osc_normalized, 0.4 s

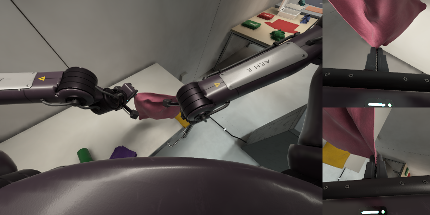R 453 -104 1218, 79 0 -62, 62 1 79, 2. L 455 135 1221, 69 -18 -70, -41 70 -58, 2. Base. Head 0 58. Camera 122 2 1641, 53 0 -85, 0 -100 0

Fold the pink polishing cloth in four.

[0.000, 0.000, 0.000, 0.000, 0.000, 0.000, 0.95, 0.000, 0.000, 0.000, 0.000, 0.000, 0.000, 0.94, -0.149, 0.103, -0.141, 0.000, 0.000]
